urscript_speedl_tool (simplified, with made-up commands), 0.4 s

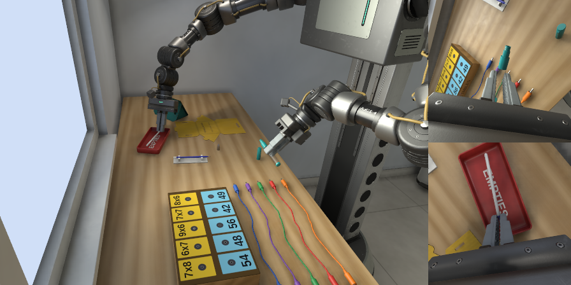R -199 539 1083, -10 92 -37, -96 0 26, 5. L 187 460 790, -64 77 -6, 68 59 44, 13. Base. Camera 1323, 1 48 88, 100 -3 0

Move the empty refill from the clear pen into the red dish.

right: speedl(in_tool([-0.010, 0.001, 0.025, 0.01, 0.00, 0.00]), a=5)
right: rq_move(209)
left: speedl(in_tool([0.000, 0.000, 0.000, 0.00, 0.00, 0.00]), a=5)
left: rq_move(254)
set_base([0.000, 0.000, 0.000])
